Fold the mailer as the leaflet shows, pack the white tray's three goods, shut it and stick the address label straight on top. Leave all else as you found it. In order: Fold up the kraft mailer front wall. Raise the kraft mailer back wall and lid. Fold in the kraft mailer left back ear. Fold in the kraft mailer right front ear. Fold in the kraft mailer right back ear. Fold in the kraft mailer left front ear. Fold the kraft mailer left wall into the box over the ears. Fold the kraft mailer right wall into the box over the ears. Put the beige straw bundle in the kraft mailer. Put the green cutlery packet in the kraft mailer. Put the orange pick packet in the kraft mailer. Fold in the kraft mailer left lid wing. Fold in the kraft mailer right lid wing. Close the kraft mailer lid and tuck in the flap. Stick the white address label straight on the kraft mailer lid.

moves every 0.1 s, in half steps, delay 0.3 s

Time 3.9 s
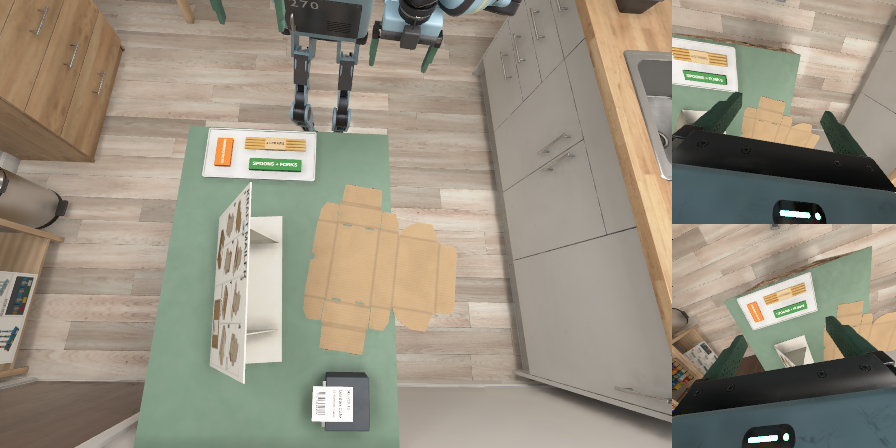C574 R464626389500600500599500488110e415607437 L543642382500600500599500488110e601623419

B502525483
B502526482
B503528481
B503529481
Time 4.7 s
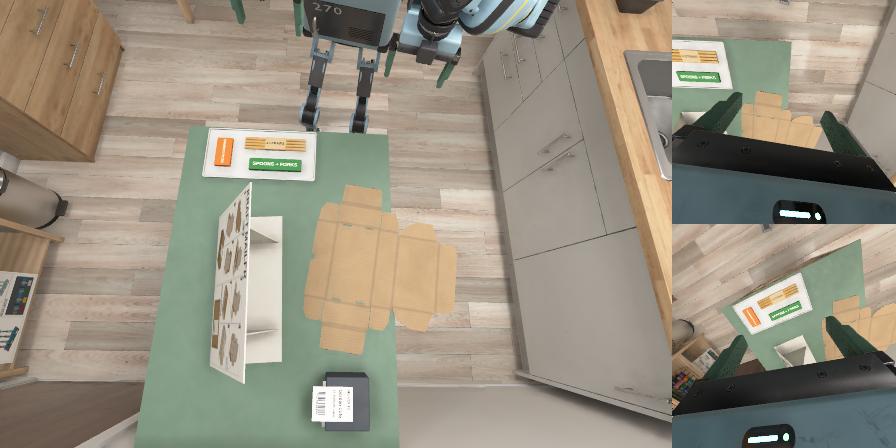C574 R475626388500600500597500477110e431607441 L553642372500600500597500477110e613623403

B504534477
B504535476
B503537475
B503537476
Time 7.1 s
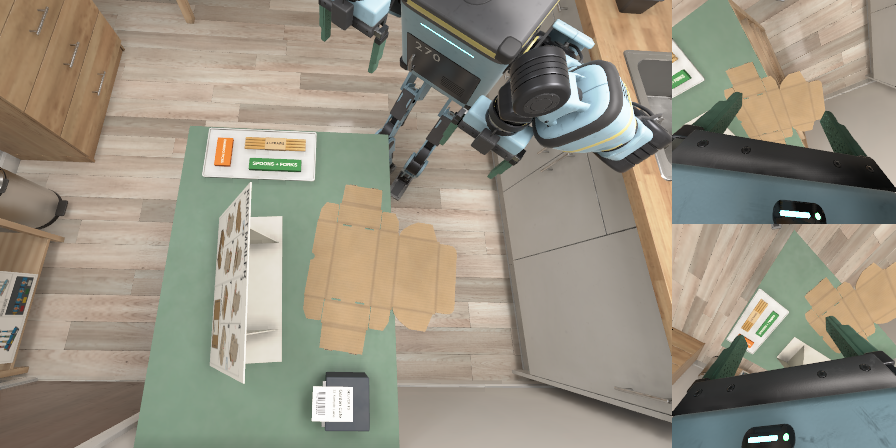C574 R514626372500600500577500436110e500607439 L577642323500600500577500436110e645623322

B503534477
B503533477
B503532479
B503531480
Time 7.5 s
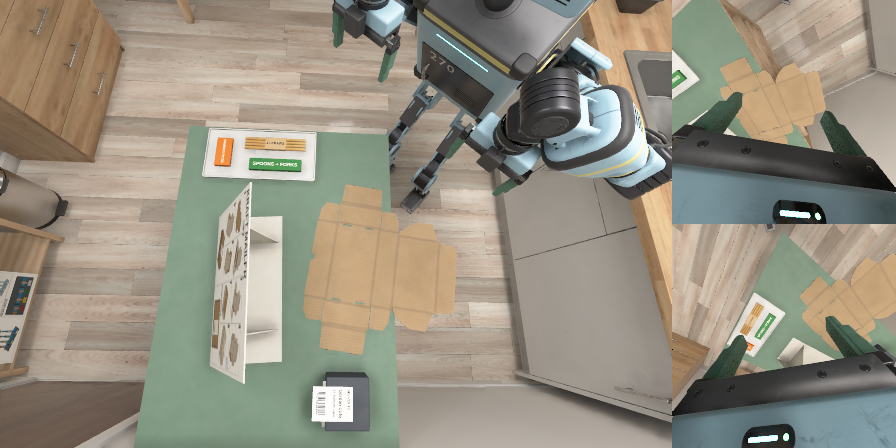C574 R520626368500600500572500430110e510607435 L579642314500600500572500430110e647623308

B503530480
B503528481
B503527482
B502525483
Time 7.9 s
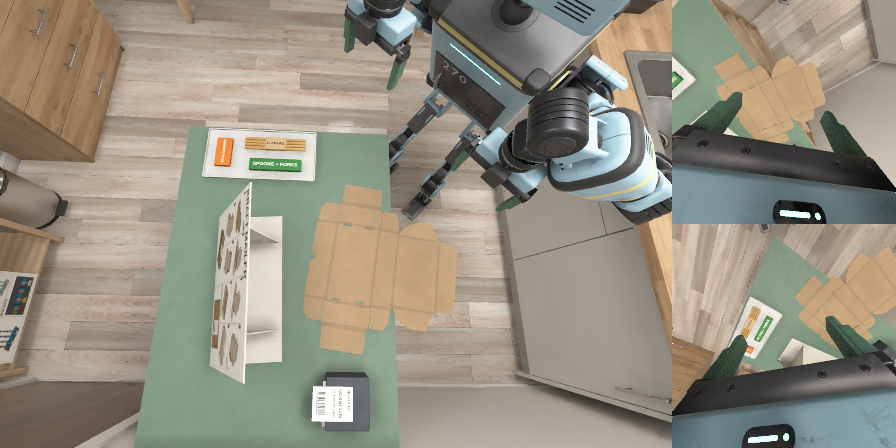C574 R524626363500600500567500426110e519607432 L580642306500600500567500426110e647623296

B502524484
B502523485
B502521486
B502519487
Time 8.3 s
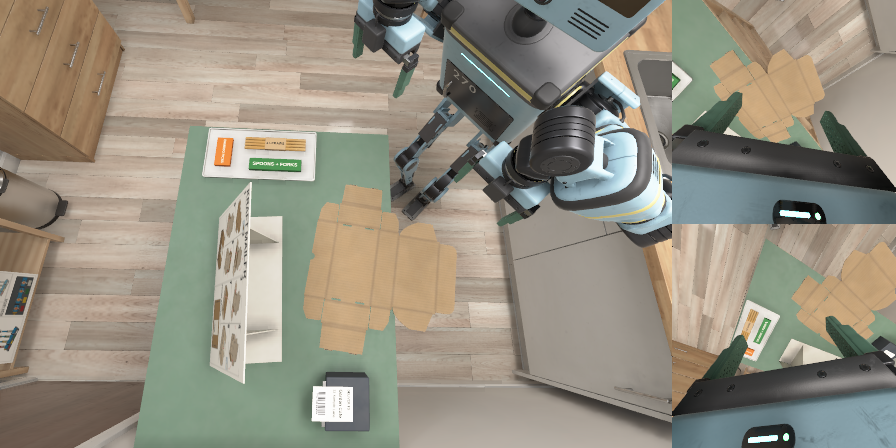C574 R528626360500600500563500423110e526607428 L580642300500600500563500422110e647623286

B502518488
B501517489
B501515490
B501513491
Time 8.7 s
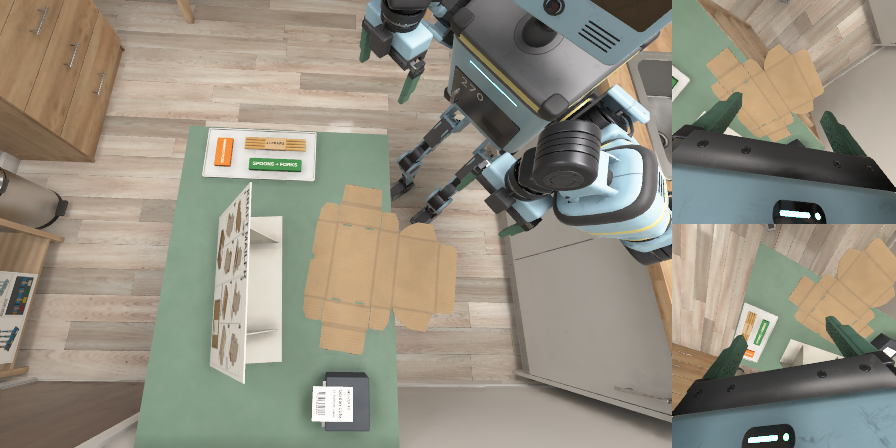C574 R530626357500600500560500420110e531607425 L580642294500600500560500420110e646623278

B501511493
B501509494
B501507495
B500506496
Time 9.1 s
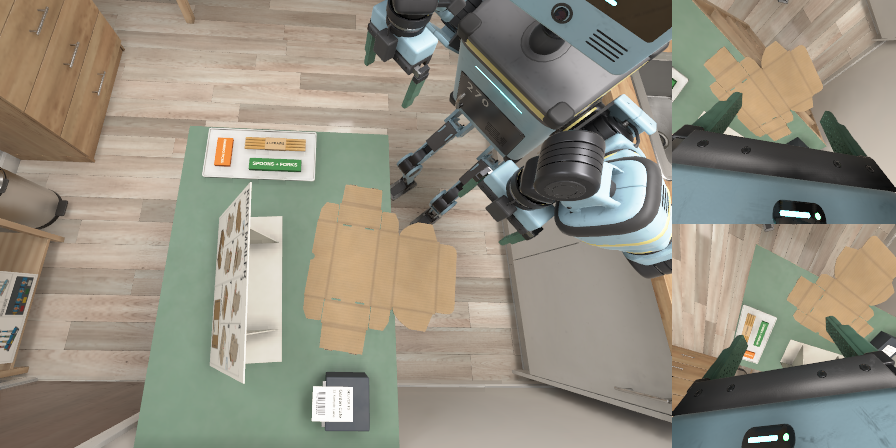C574 R532626355500600500558500418110e535607423 L580642291500600500558500418110e646623273

B500504497
hold
B501502499
B502504496
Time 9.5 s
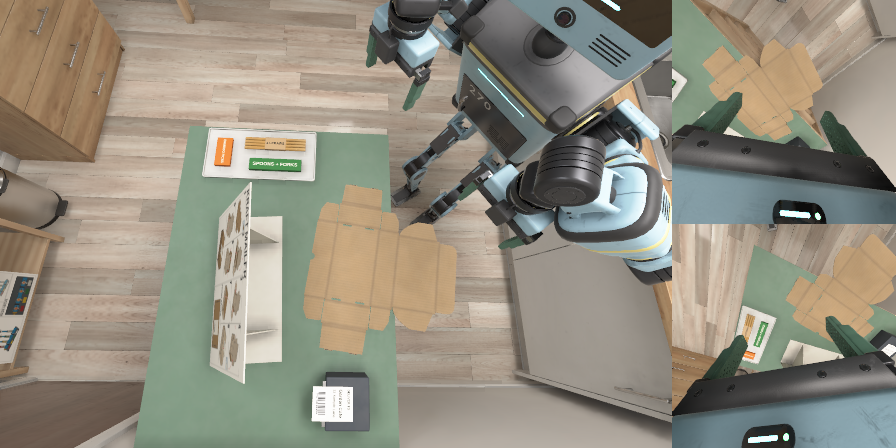C574 R533626354500600500557500418110e536607422 L580642290500600500557500418110e645623271

B504508491
B507513487
B510518482
B512522478
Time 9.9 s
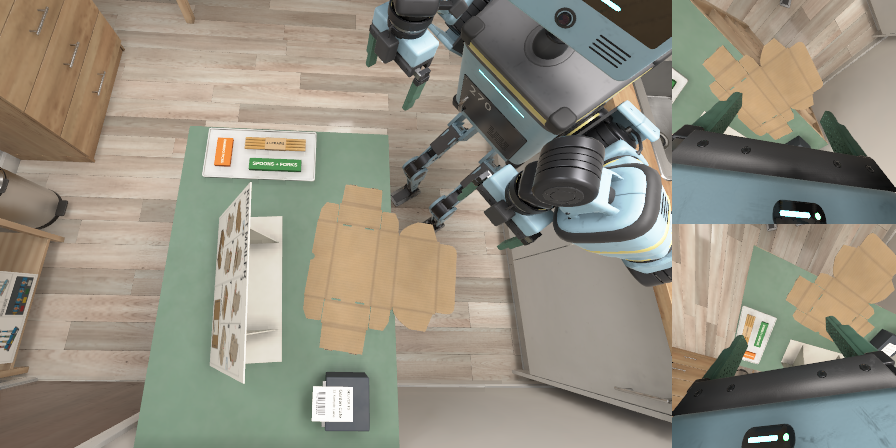C574 R532626354500600500556500417110e537607422 L578642290500600500555500417110e644623269

B513525474
B515528471
B517531468
B518533466
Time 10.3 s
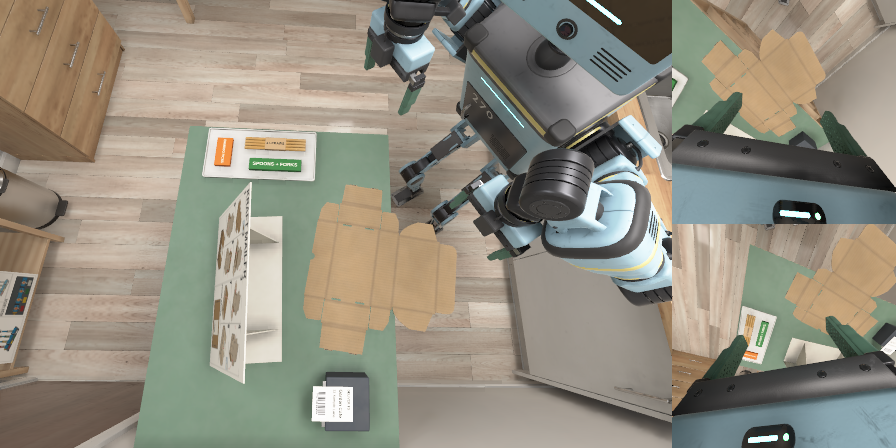C574 R530626351500600500549500413110e539607419 L571642283500600500549500413110e636623259

B519535464
B520536463
B521536463
B520536463
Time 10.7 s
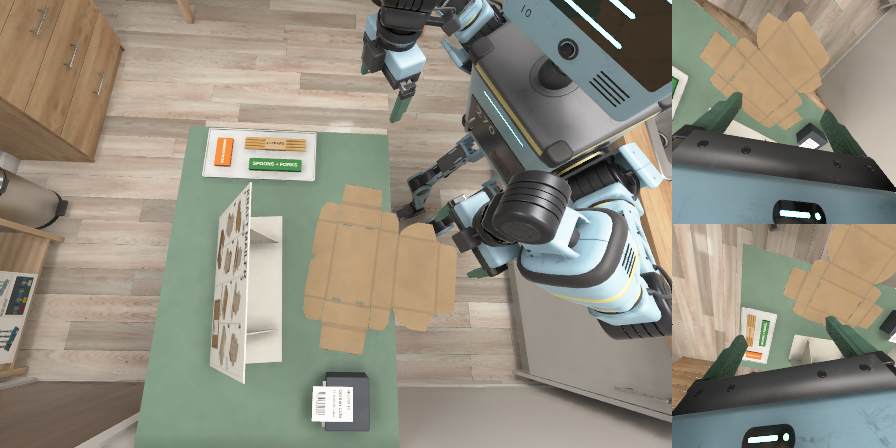C574 R526626346500600500539500408110e543607413 L560642274500600500539500408110e622623244

B520535463
B519534464
B518532467
B517530469
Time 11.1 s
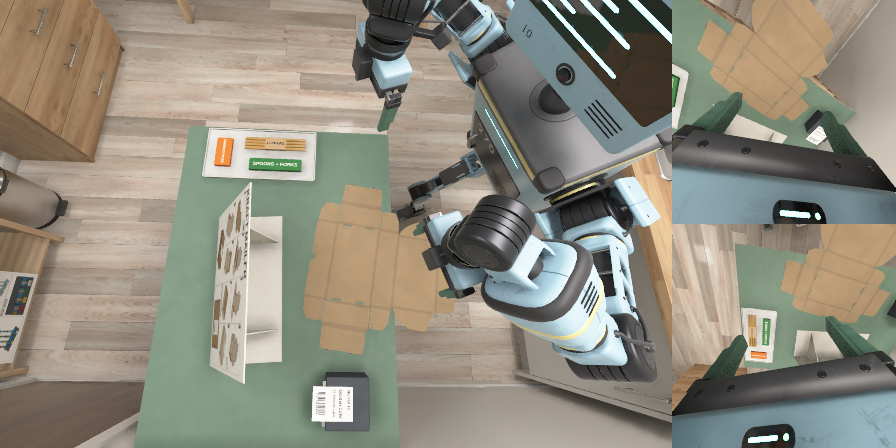C574 R522626342500600500529500404110e546607407 L547642267500600500529500404110e605623230

B515527472
B513524475
B510520479
B508516484
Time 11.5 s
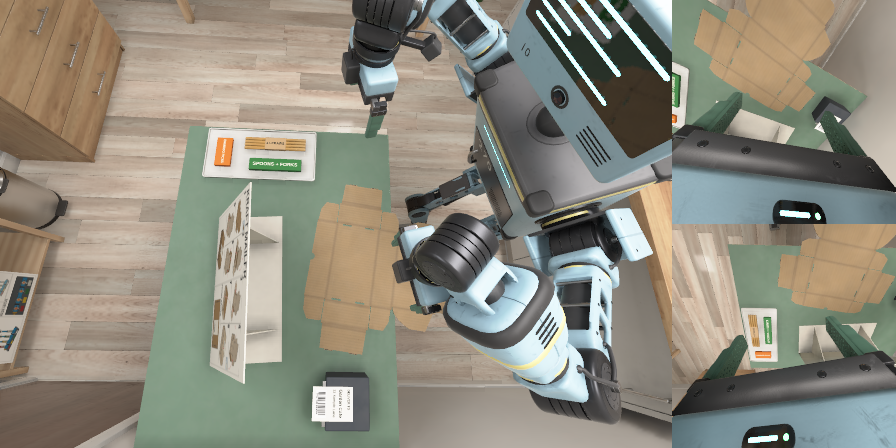C574 R518626339500600500521500402110e548607401 L537642262500600500521500402110e590623220

B506511488
B504507493
hold
hold
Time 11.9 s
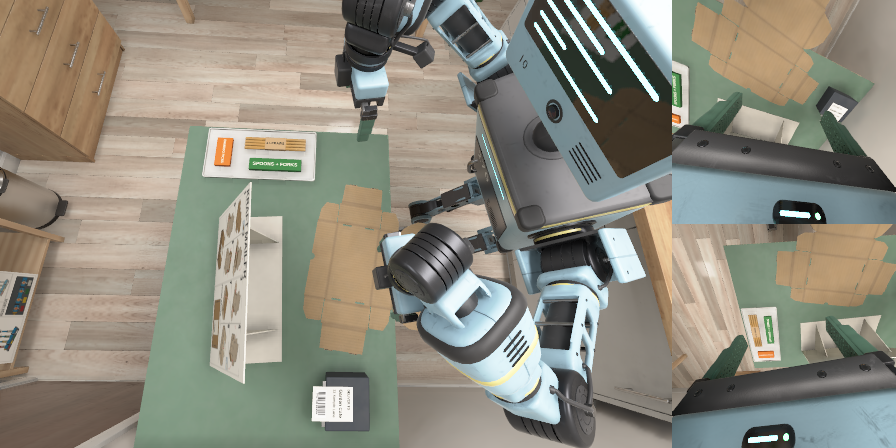C574 R516626338500600500516500401110e549607398 L530642260500600500515500401110e581623215

hold
hold
hold
R500504497500502500460 L497504500500498500460
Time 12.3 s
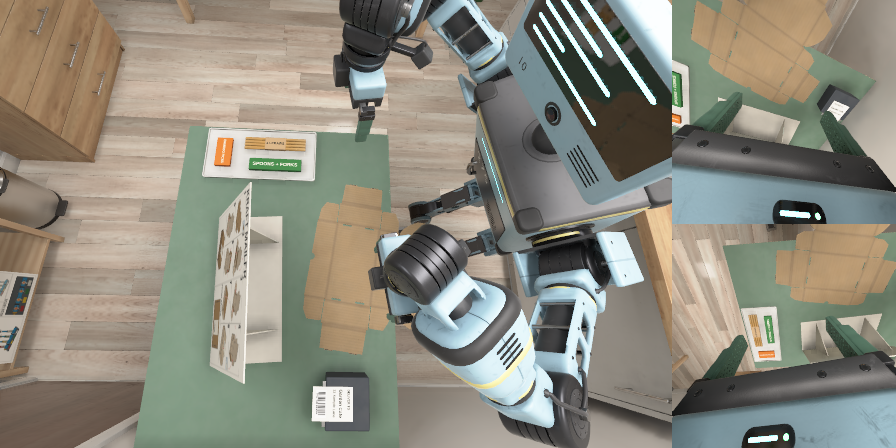C574 R515626338500600500515500401110e549607398 L530642260500600500515500401110e580623214

R505518489498508497460 L486524505500492500460e501496502
R509538481495516496460 L473548510500482500460e504488505
R509556471494526495460 L457570512500472500460e494496509
R512568465491532491460 L448586513500468500460e478518511
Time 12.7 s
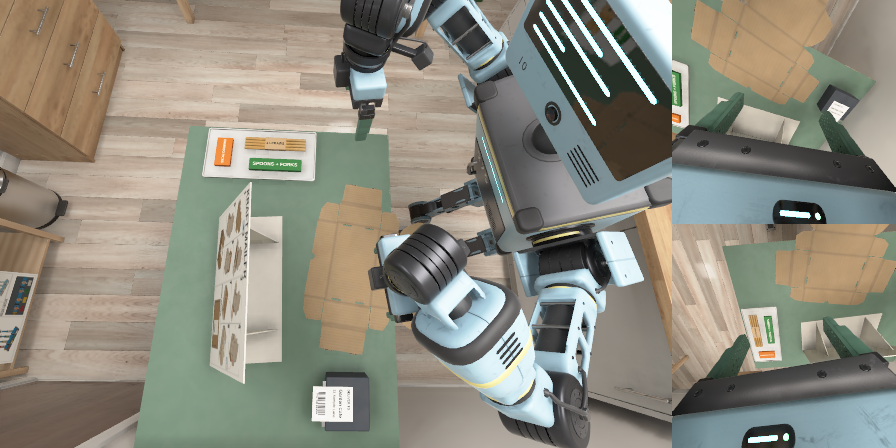C574 R516629336502600499511499401082e548608398 L528646261500600500520500402084e581623214

R515574459491534491472 L444594515500466500460e468532513
R515572459491534491500 L444594515500464500460e466534517
R516570461491532491500 L444592515500464500466e466532522
R515572462490532493500 L446592514498464501500
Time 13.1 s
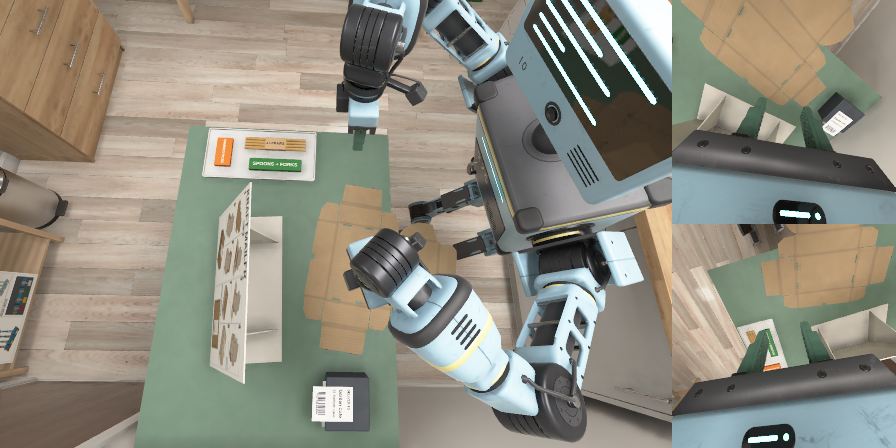C574 R519644329506600492486493401032e545613400 L516665264500600500543500410027e576626217

R514572461490534493500 L446592517500464503500
R514572461491534491500 L446592517501466502500
R514572461491534491500e488522501 L444592515500466500500
R514572461490534493500e490520500 L444592515500464500500
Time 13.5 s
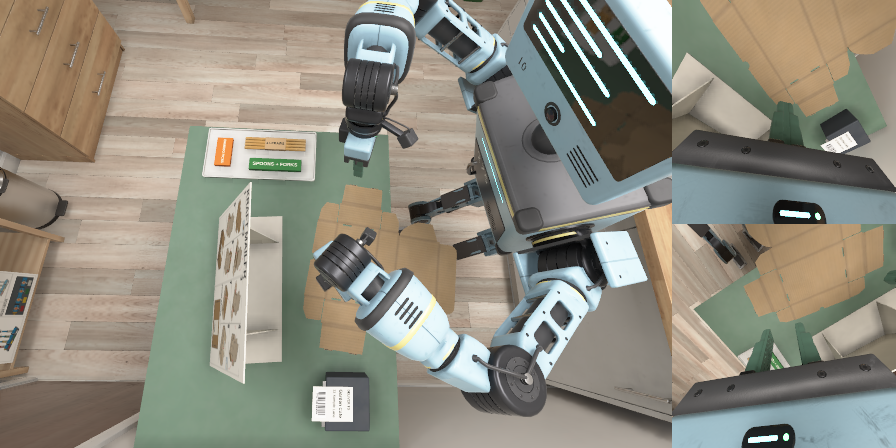C574 R522658321509598485464489407032e541619401 L505683267500600500564500423000e568634222

R514572461490534493500e488526497 L444594515500464503500
R515572462490532490500e487528492 L449592515500466503500
R514570461490532493500 L455584513501466502500
R514572461490534493500 L465578510500464500500
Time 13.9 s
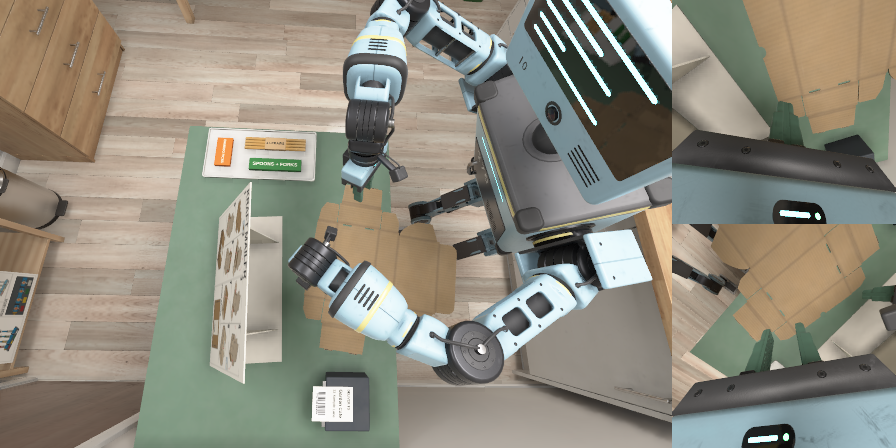C574 R526676311510596475438486423032e538625401 L492706270500600500584500446000e560644232

R514572461491534491500 L476568508498462501500
R512570462491534491500 L485560503498464501500
R512570462491532491500 L493544500501472502500
R514572461490532493500e493520473 L498530501501480502500
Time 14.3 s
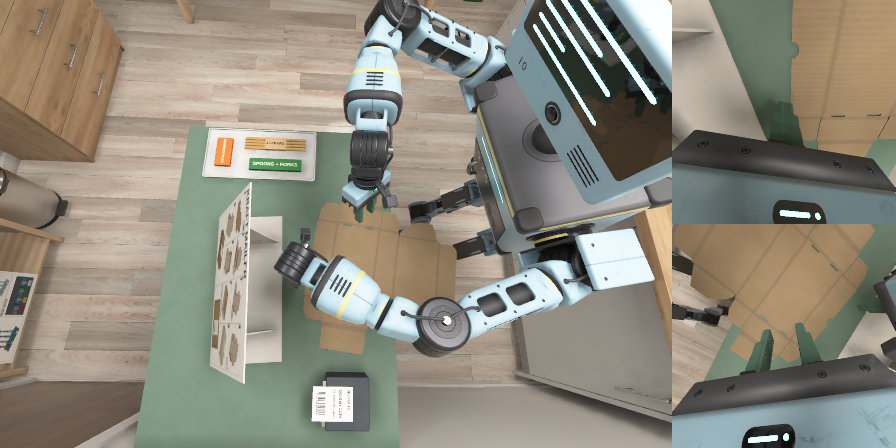C574 R528690304509594467422486439032e536630398 L485721272501600500595499468000e554655241

R512570462490534493500e496512471 L500514500500488500500
R512568465491534491500e495518469
R511562470491534491500e496518474
R507554475490534493500e498510477
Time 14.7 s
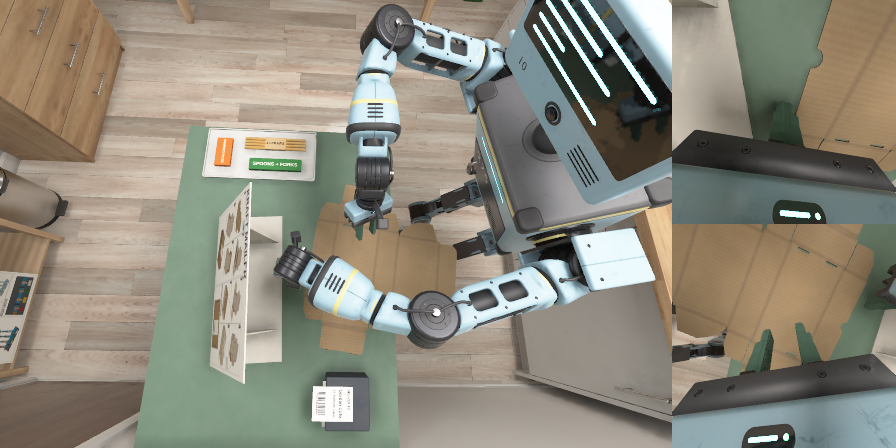C574 R531708294505591458407489465032e534635392 L484728272500600500599500485000e554659243

R504548485491534491500e499506478
R500540490491534491500
R498534494493534493500
R497530500493532493500
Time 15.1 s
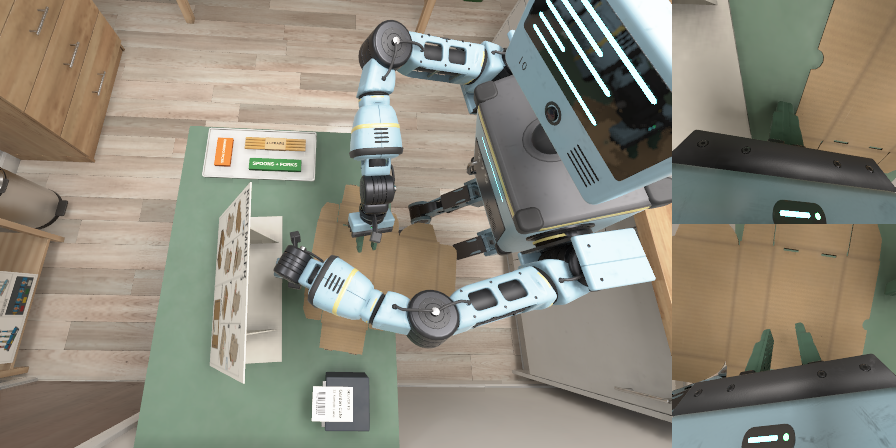C574 R533718290500588453401493488032e534638386 L484728272500600500599500484000e554659243

R497524500493526493500
R500518500494520495500e499506496
R500508500
R500500500500504500500
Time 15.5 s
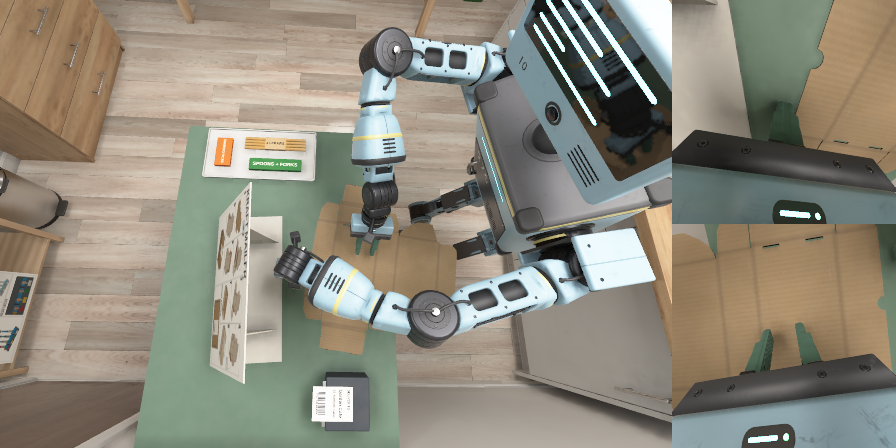C574 R532725289493585448401499511032e534639384 L484728272500600500599500484000e554659243

hold
R500500500
R500502500 L500502500
R499512498 L500508500
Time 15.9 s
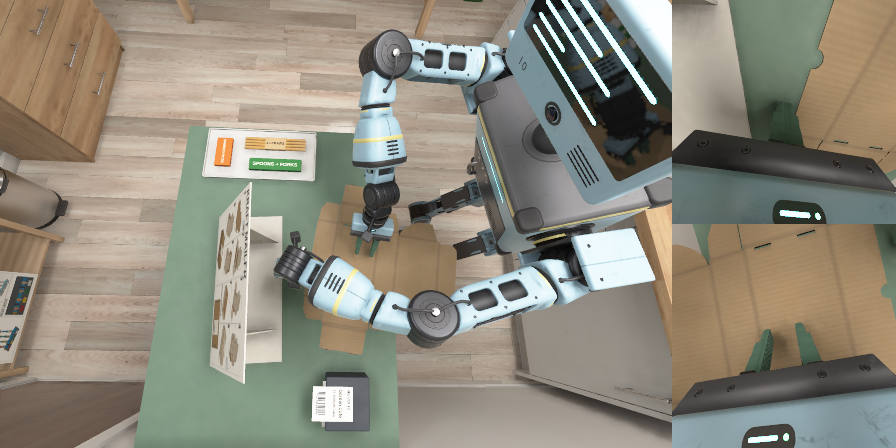C574 R532726289491585448401500516032e534639383 L484728272500600500599500484000e554659243

R500524497 L503516500500500503500
R500532497 L503520500
R499532498 L503520500500500500500
R500524500 L507512500
L514512499
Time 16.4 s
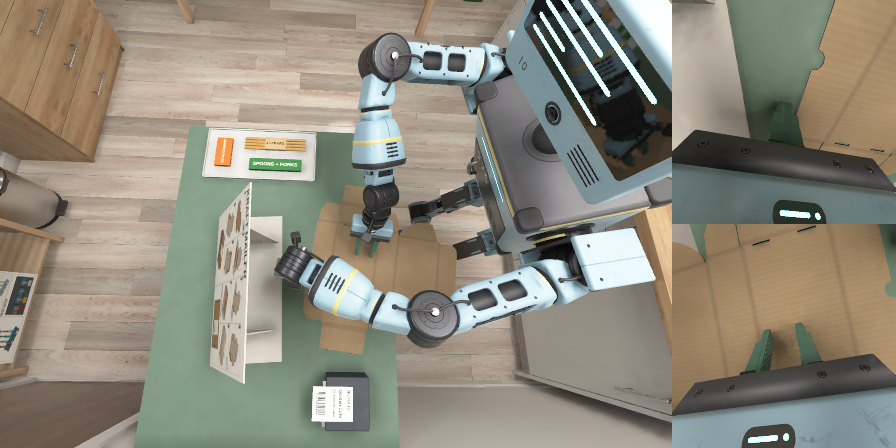C574 R532730288491585448401500517032e533642382 L485731272499600500599501484000e554660242

L520514498
L522512496
L518502494
L512488496
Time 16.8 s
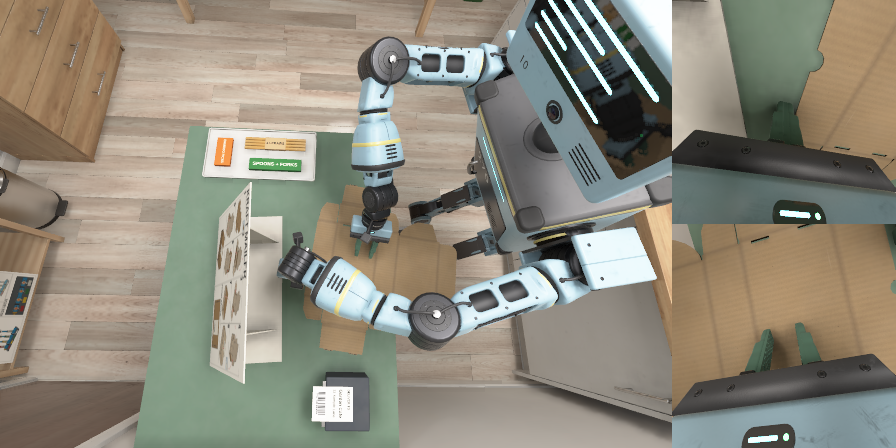C574 R532730288491584447401500516032e533643383 L486731272498600500599502484000e555659240

L512472499
L516462498
L522460496
L526462499
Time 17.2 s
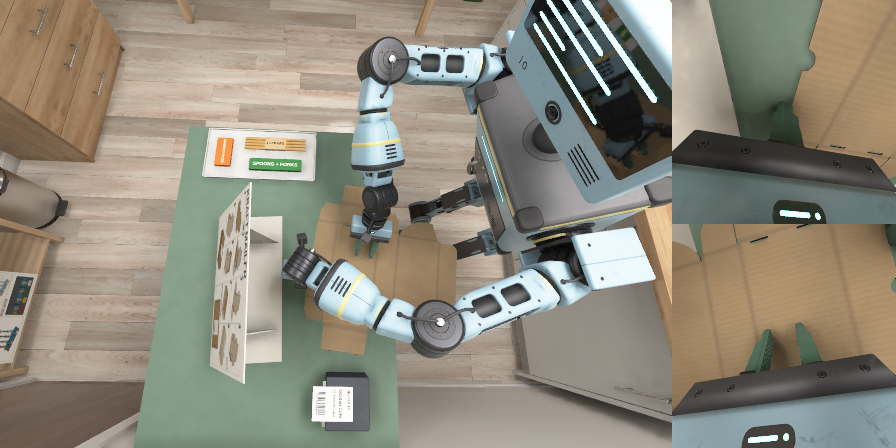C574 R533730288492584447401500516032e533643383 L488728272498600500599502484000e556657237

L529470499
L533478498
L544488496
L554498493
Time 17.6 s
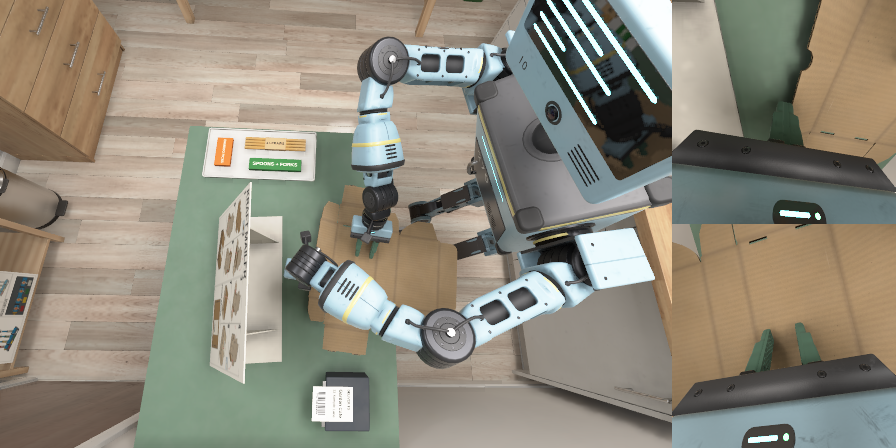C574 R533730288492584447401500516032e533643383 L492721271498600499599502484000e558652232

L567512491
L576526490
L563530489
L552536490
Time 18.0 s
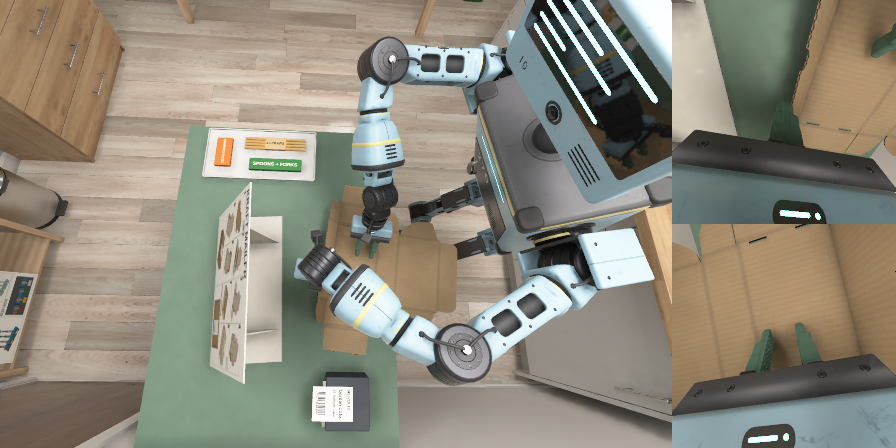C574 R533730288492584446401500516032e533643383 L500717270497600500599503485000e563649224

L540548491
L529550492
L523544494
hold
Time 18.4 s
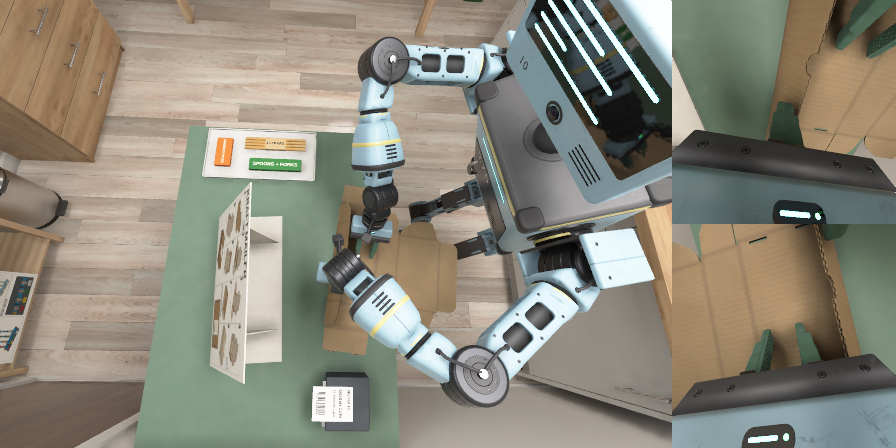C574 R533730288492584446401500516032e533643383 L512722268498600500599502484000e568651217

L514536495
hold
hold
L511534495
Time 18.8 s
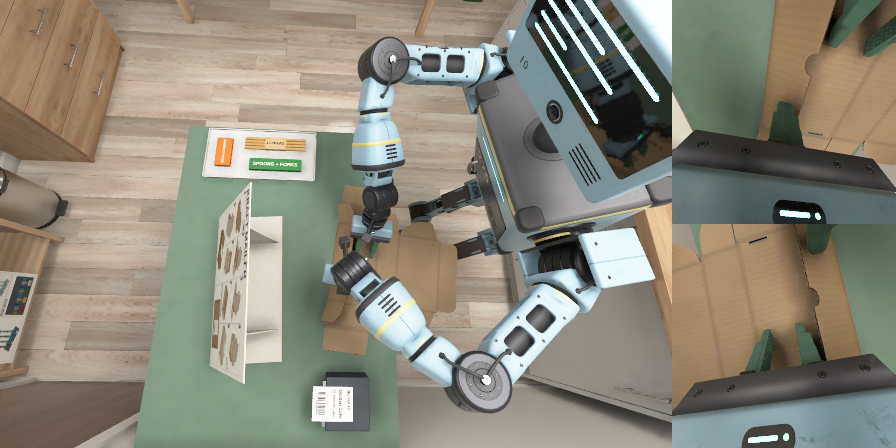C574 R533730288492584446401500516032e533643383 L514724268497600500599503484000e569651216

L508532494
L489508495501498494500
L466482497499496496500
L440468502
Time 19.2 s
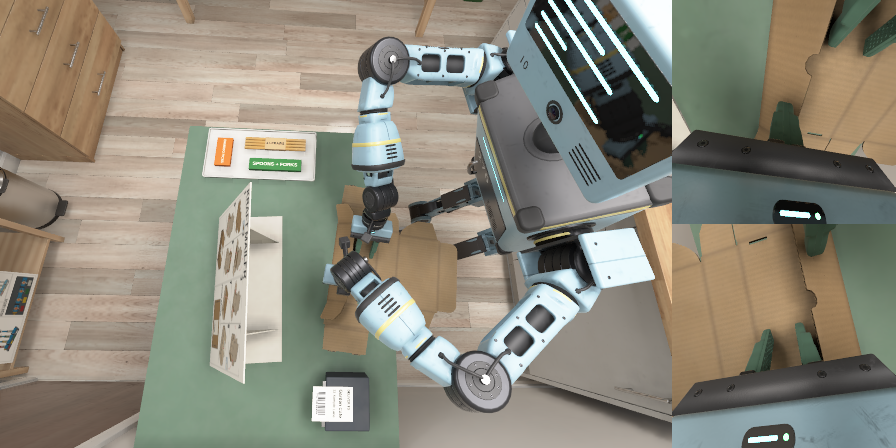C574 R533730288491584446401500516032e533643383 L514725268498600500599502484000e569652216

L430464506e473486541
Re500508490 L449456505e482476533
L477446502500500500540
L500468497500500500540
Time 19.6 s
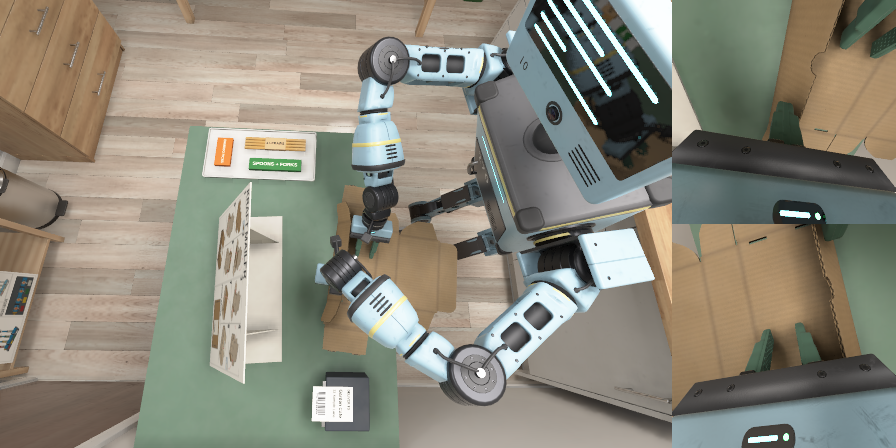C574 R533730288492584447401500516032e533643383 L504719269500600500599500486000e564650222

L514500495500500500540
L512508496500500500527
L503512498
L503546498
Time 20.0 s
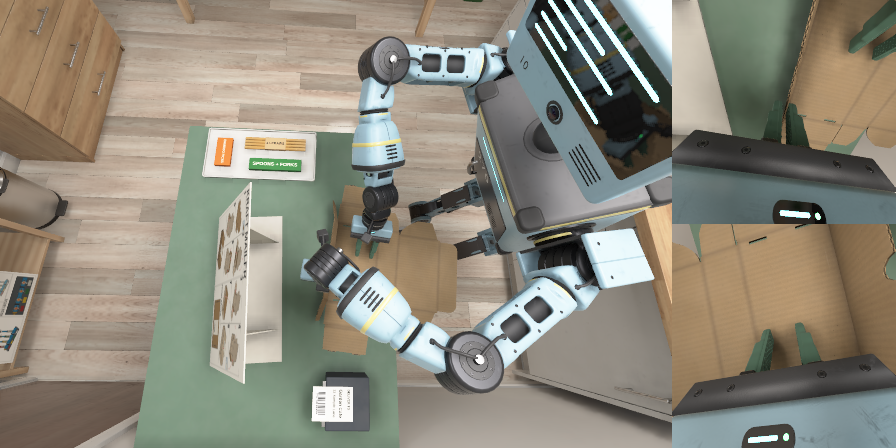C574 R533730288492584447401500516032e533643383 L503712269500600500599500486029e564646223

L510578497
L508558497
L500520497
hold
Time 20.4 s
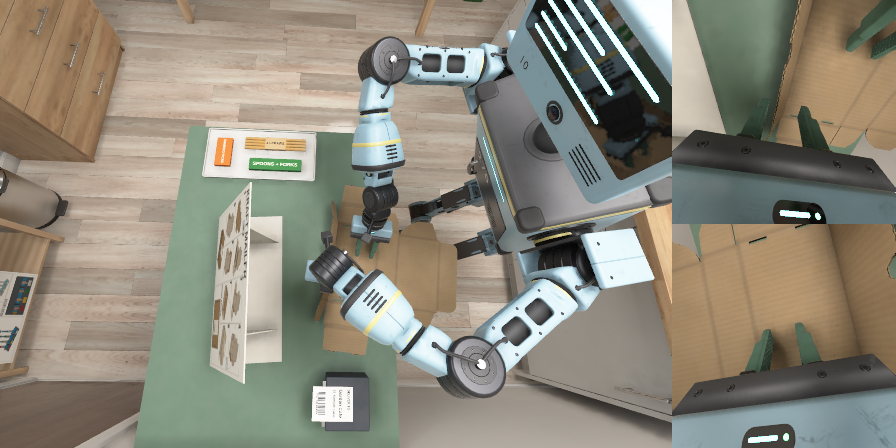C574 R533730288492584446401500516032e533643383 L505718269500600499599500486042e564650222

L499504498500500500460
L499504498502500499460
L497502500502500499462
hold
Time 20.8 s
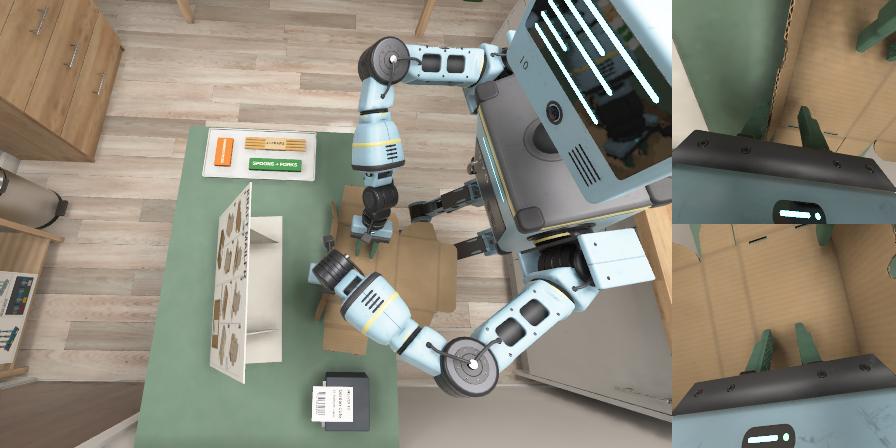C574 R533730288492584447401500516032e533643383 L506723268499600500599501486042e565652222

hold
hold
hold
hold
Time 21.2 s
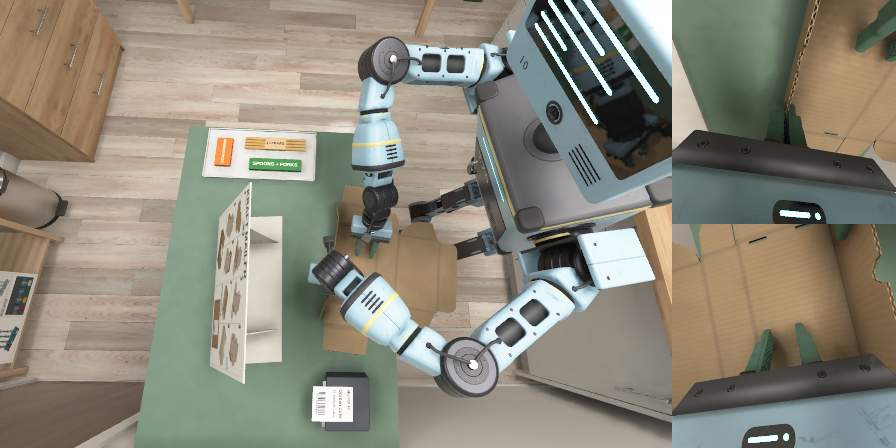C574 R533730288492584447401500516032e533643383 L506723268500600500599500486002e565652222

R497498502
R497470510 L497502500
R501436522e511446529 Le500500500
R505420541500500500468e514436547 L504502505500498500500
R509430560497498500500e514448574 L517500527500484500500
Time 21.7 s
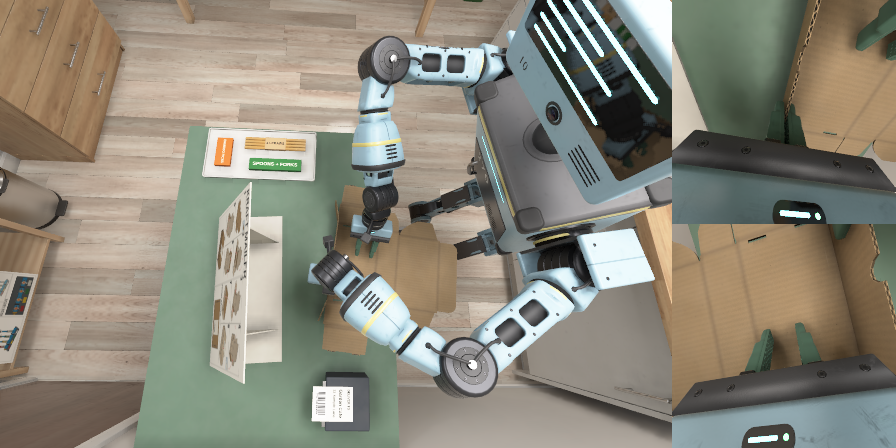C574 R532726290491585448401500516032e533640384 L505723268500600500599500486002e564652222

R510450576493494500500e513468594 L529498551500470500500
R511470588486488501500e515492613 L536500563500464500500
R512482592480482500500e521506628 L533502560500466500500
R514492596480480500500e529522632 L522506538500478500500
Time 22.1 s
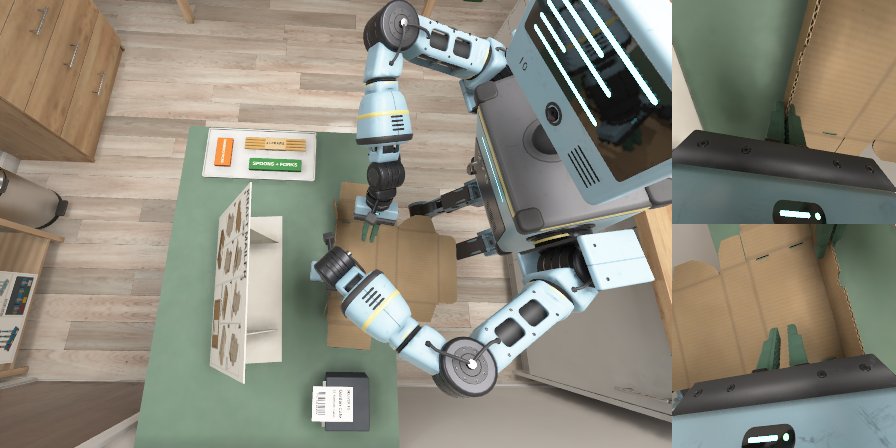C574 R534713302492583445401500515000e536629399 L509723274500600500600500498002e564651223

R514496596480482500500e538548638
R513500594480482500500e549594650
R513500594480480500500e568618646
R519504592480482500500e582610621
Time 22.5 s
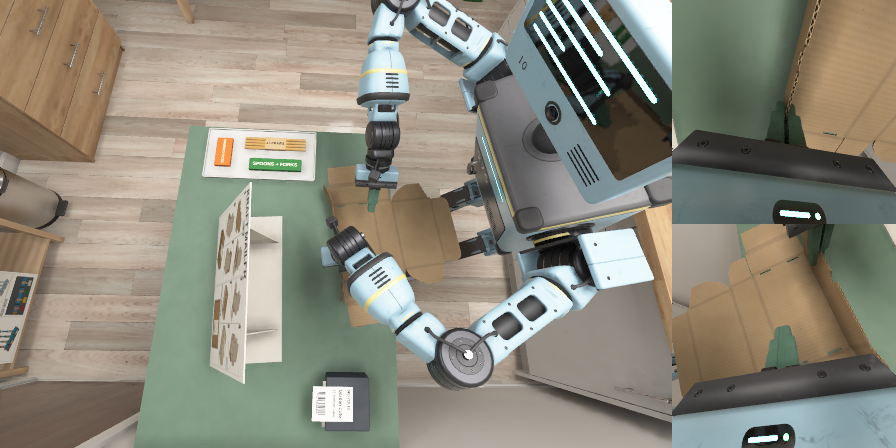C574 R537710323500574433400501501000e543635428 L513723282499600500599501515002e562650225

R530508582477486502500
R540512562472494503500
R549516548468504501500
R553518536468510501500
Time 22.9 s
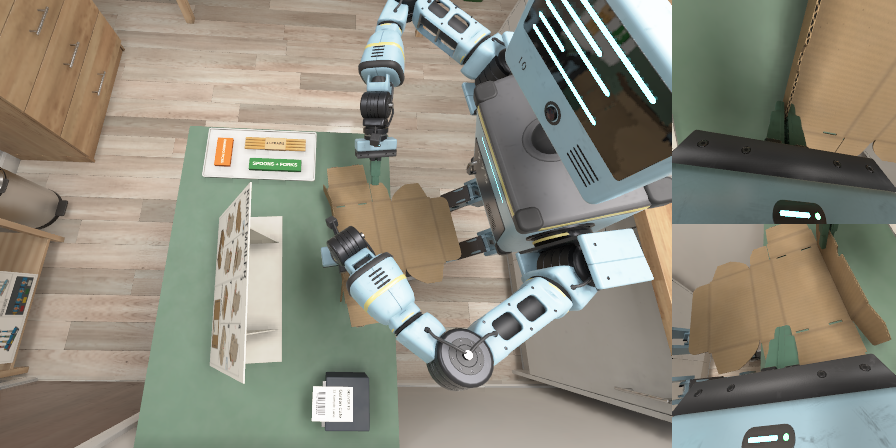C574 R541710342509562422401500489000e560657456 L513723282500600500599500515002e562650225

R553518526470512499500
R550518521473510500500
R543516518478508501500
R539514516480508500500
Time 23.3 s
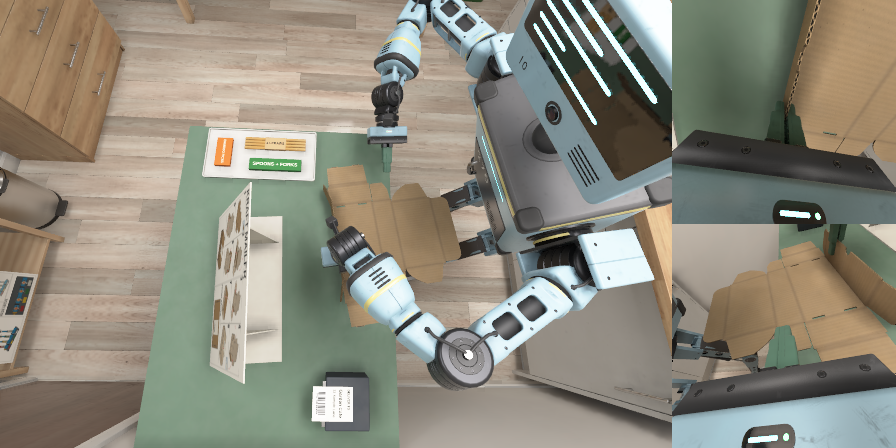C574 R553713351504541409400498495000e579666468 L513723282500600500599500515002e562650225

R538512515480506500500
R538514515481506501500
R538516515480506500500
R538516515480508500500
